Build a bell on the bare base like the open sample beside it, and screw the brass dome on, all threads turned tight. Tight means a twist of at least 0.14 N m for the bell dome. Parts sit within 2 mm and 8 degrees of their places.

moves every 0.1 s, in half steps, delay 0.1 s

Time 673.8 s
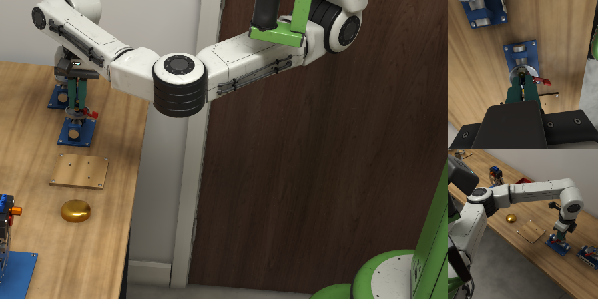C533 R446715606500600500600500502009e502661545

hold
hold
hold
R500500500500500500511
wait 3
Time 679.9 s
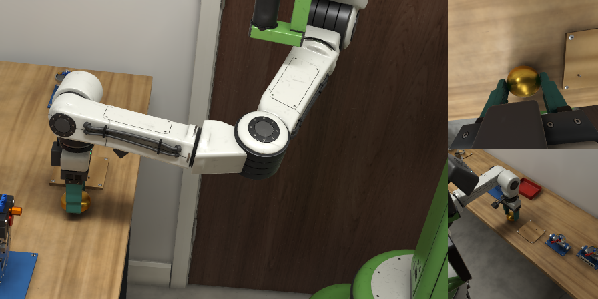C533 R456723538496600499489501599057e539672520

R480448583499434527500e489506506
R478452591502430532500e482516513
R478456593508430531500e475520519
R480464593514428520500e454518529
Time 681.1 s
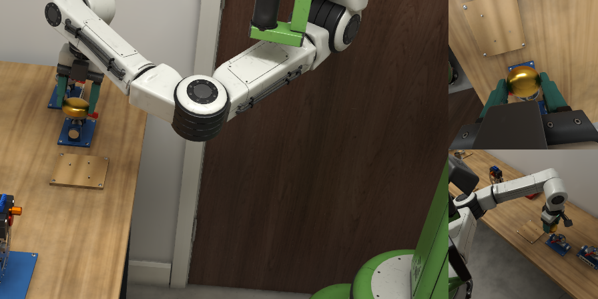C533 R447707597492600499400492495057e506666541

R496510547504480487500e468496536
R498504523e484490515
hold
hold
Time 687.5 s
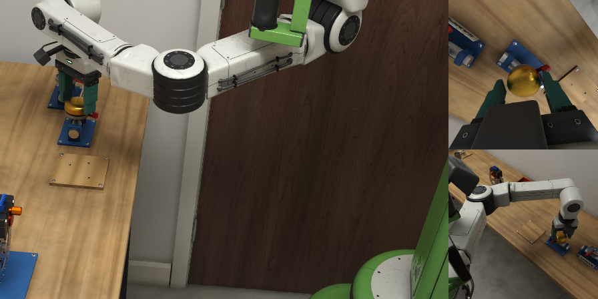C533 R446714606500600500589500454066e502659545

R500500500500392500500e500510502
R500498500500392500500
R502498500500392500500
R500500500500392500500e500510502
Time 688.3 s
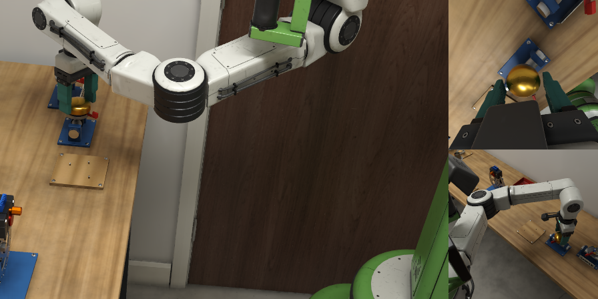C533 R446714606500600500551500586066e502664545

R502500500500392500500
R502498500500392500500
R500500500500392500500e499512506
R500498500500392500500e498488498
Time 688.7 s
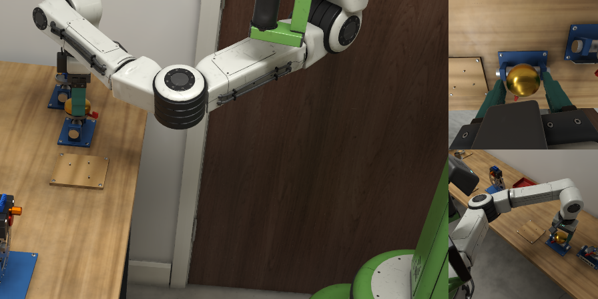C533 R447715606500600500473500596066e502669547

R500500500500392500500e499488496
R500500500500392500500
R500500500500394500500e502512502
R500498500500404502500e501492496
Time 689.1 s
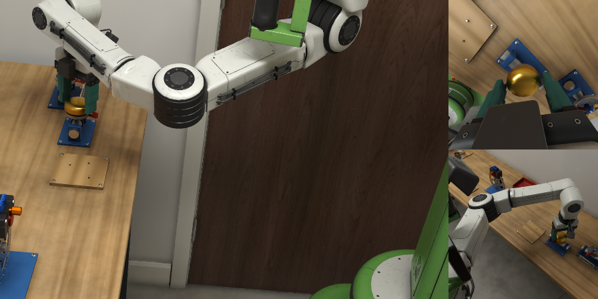C533 R447715606500600500408500538066e502669547

R500498500500418502484
R500498500500452500500e500494498
hold
R500498500500498500500
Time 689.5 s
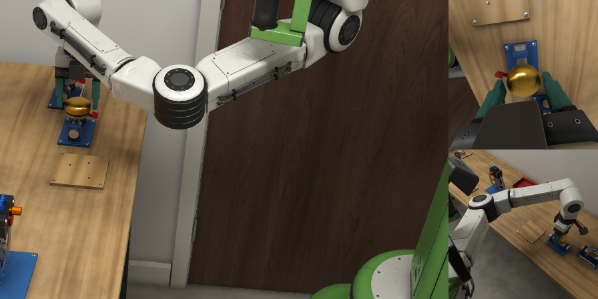C533 R446714606500600499400500491059e502667546

R502500500500506500500
R502500500500534500500
R502500500500566500493
R502500500500590500504e499486496
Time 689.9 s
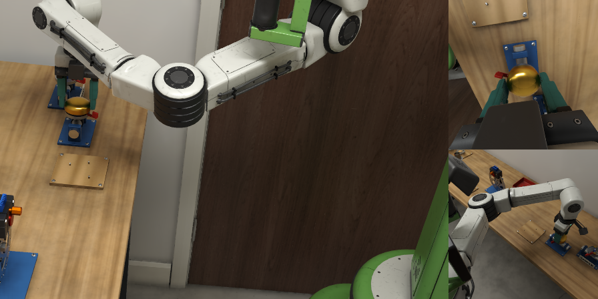C533 R446714606500600500400500508056e502667546

R500500500500604500500
R500500500500608500500
R500500500500608500500e497480496
R500500500500608500500
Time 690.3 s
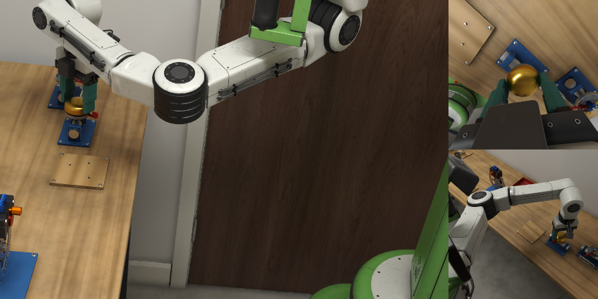C533 R446714606499600500433500574056e502663545

R500500500500610500500
R500500500498610500500e498484498
R500500500498608500500
R500500500500608500500
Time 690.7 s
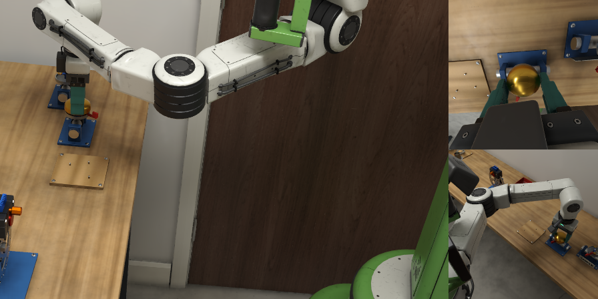C533 R447714606499600500508500600056e502660545

R500500502498610500500e496484501
R500500502498610500500
R500500502500608500500
R500500502500608500500e498490500
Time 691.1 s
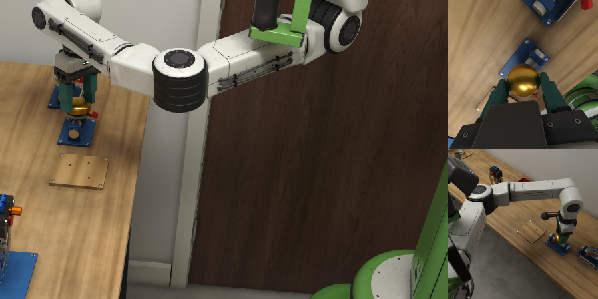C533 R446715606500600500578500563056e501658544

R500500502500610500500
R500500502500610500500
R500500502500608500500e498488500
R500498502500608500500e500498500
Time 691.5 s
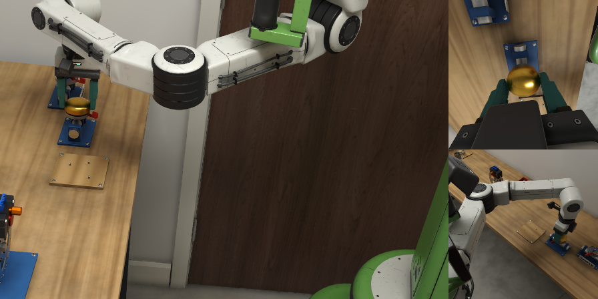C533 R446715606500600500599500487056e501656544

R500498502500610500500
R502498502500610500500
R502498502500608500500
R502498502500608500500
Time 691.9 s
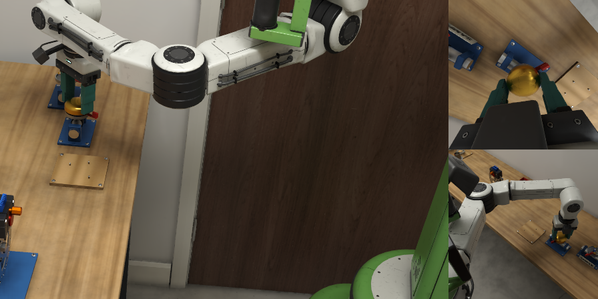C533 R446715606500600500566500425056e501656544

R502498502500608500500
R502498502500598498500
R502498502500582498500
R502498502500550500500
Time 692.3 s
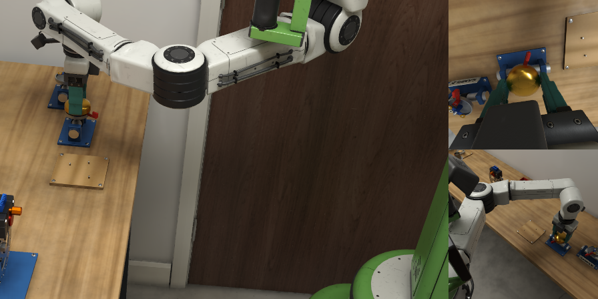C533 R446715606500600500488500401056e501656544

R502498502500518500500
hold
hold
R502498502500498500510
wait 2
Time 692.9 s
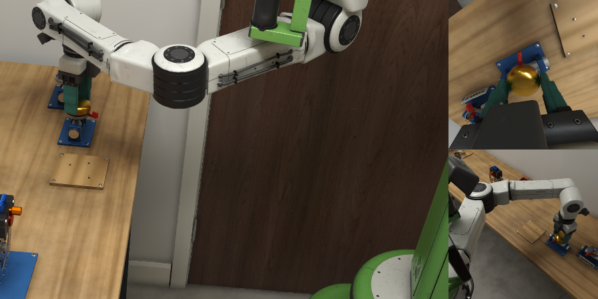C533 R446715606499600500473500404056e501656544

R502500502500494498500
R502500500500466498500
R500500498500432500500e500500500
R500500500500408500500
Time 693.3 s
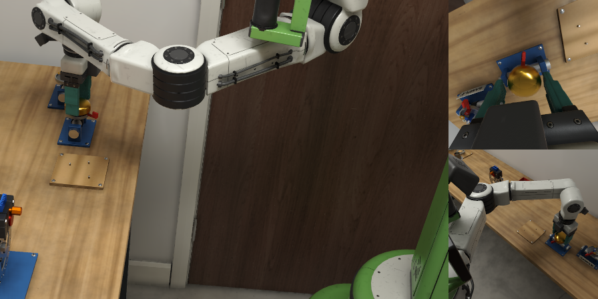C533 R447715606500600500498500400066e501656544

R500498500500398500500
R500500500500394500500e502510500
R500498500500392500500
R500500500500390500500
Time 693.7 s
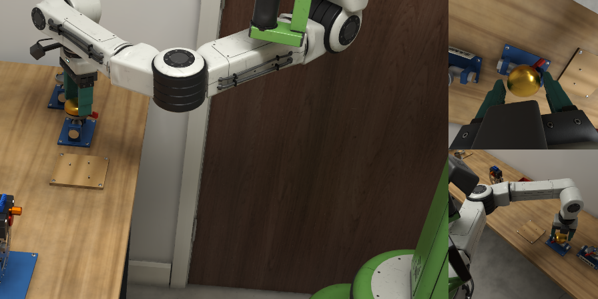C533 R446715606500600500569500428066e501659545

R500500500500390500500e500510502
R500498500500392500500
R500498500500392500500
R502500500500390500500e500510502
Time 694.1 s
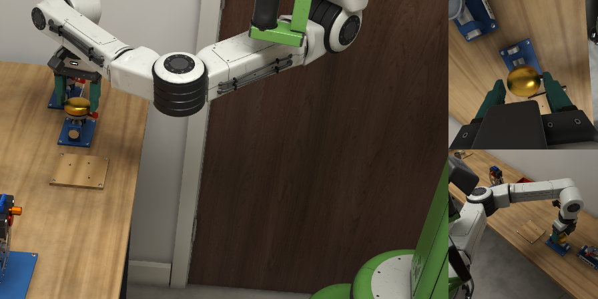C533 R446715606500600500600500501066e502662545

R502500500498390500500
R500498500500392500500
R500500502500392500500e501514504
R500500500500392500500
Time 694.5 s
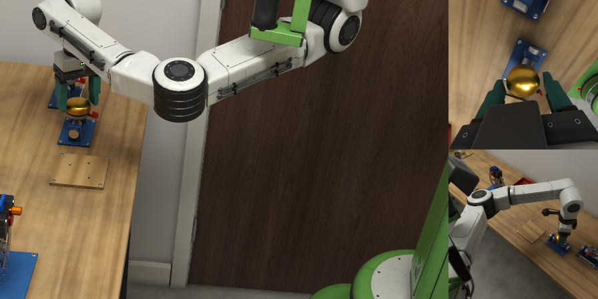C533 R446715606500600500568500573066e502664546

R500500502500392500500e501512504
R500500500500390500500
R500498500500390500500
R500500500500392500500e503518504
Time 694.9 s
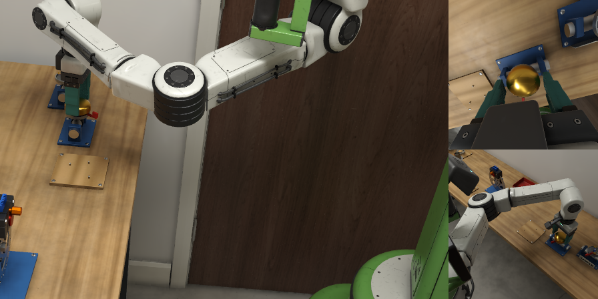C533 R446715606500600500494500600066e502668547

R500498500500392500500e500506502
R502498500500392500500e499490496
R502500500500392500500
R500500500500390500500e502510502
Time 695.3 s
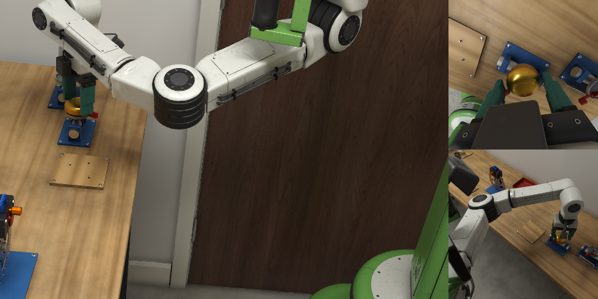C533 R447715606500600500430500572066e502668547

R500500502500392502500e500498500
R500500500500402502500e499488496
R500498500500418500483
R500498500500452500500
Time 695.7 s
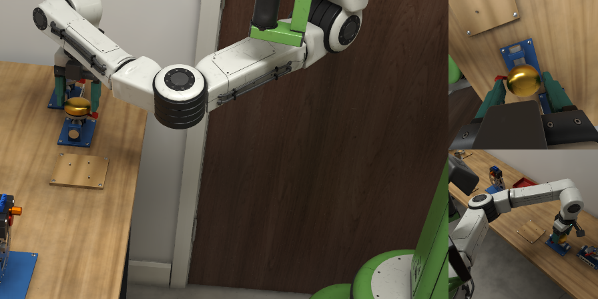C533 R446715606500600500400500498066e502668547

hold
hold
R500500500500506500500
R500500500500534500500
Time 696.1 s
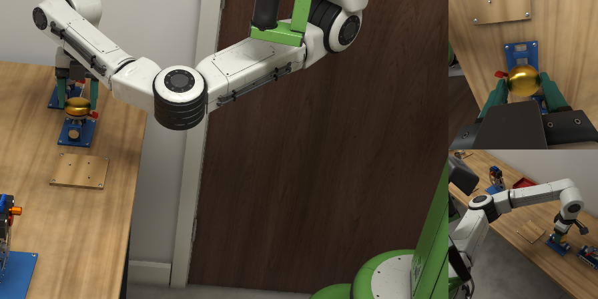C533 R446715606500600500400499492057e502669547

R502500500500566500500e499484494
R502500500500590500500
R500500500500604498500
R500500500500608498504e499484496
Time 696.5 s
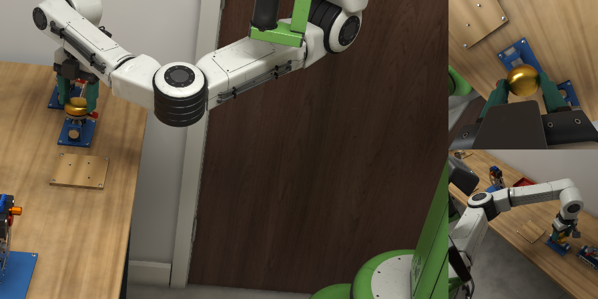C533 R446715606499600500409500542056e502666546

R500500500500608500500
R500500500500608500500e497480496
R500498500498610500500
R500498500498610500500
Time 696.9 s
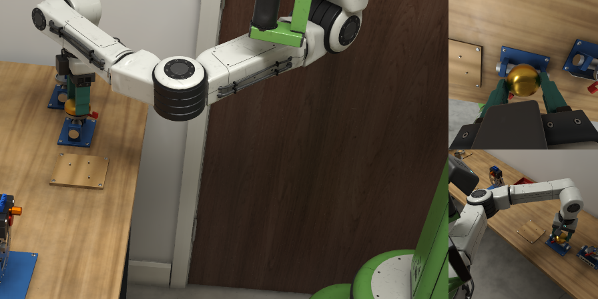C533 R447715606500600500468500595056e502663545

R500498500500608500500e500488498
R500498500500608500500
R500498502498610500500e498482498
R500498502500610500500
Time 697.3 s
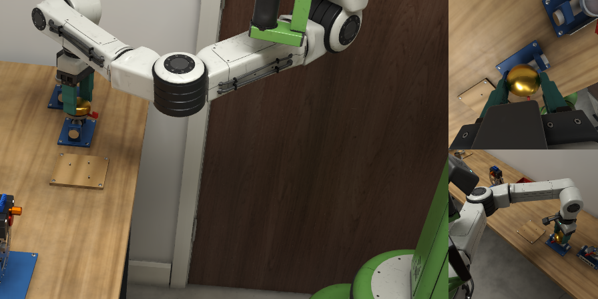C533 R447715606500600500556500583056e502659545

R500498502500608500500
R500498502500608500500e500488498
R500498502500610500500
R500498502500610500500e500486498
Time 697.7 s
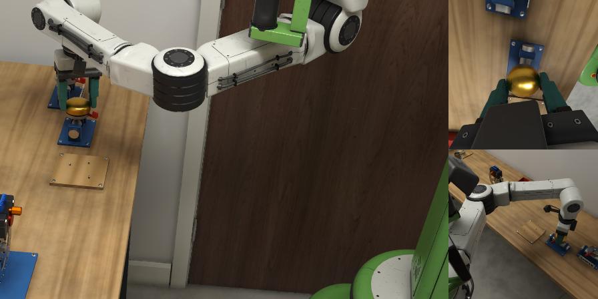C533 R446715606500600500599500517056e501657544

R500498502500608500500
R500498502500608500500
R500498502500610500500
R502498502500610500500
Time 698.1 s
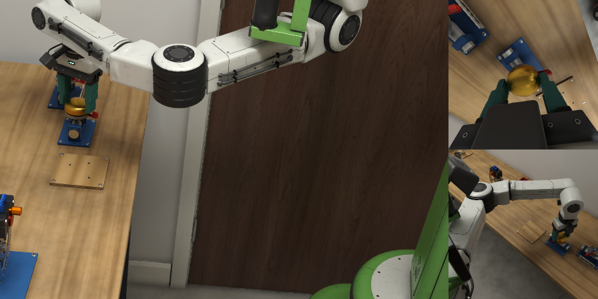C533 R446715606500600499580500440056e501656544

R502498502500608500500
R502498502500608498500
R502498502500608498500
R502498502500598498500
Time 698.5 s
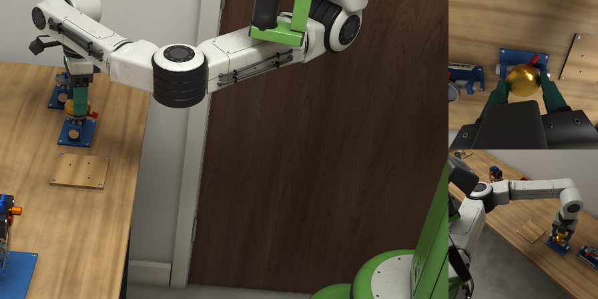C533 R446715606499600500512500401056e501656544

R502498502500582500500
R502498502500550500500
hold
hold
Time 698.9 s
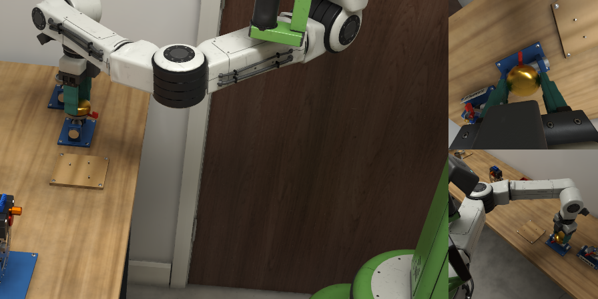C533 R446715606499600500473500404056e501656544

hold
R502498502500498498510
hold
hold
R502498502500494500500
